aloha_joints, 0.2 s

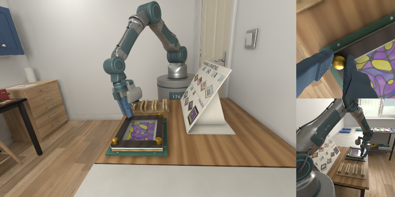R joints 31 49 86 8 51 6, 559 -283 53, -4 15 -99, 67 73 8, 24. Torso joints 154. Base. Camera 1190 -93 352, -94 -13 -32, -11 99 -8
[0.536, 0.850, 1.509, 0.139, 0.896, 0.108, 0.26, 0.154, 0.000, 0.000, 0.000]

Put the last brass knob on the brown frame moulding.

[0.561, 0.828, 1.562, 0.220, 0.801, 0.561, 0.00, 0.154, 0.000, 0.000, 0.000]
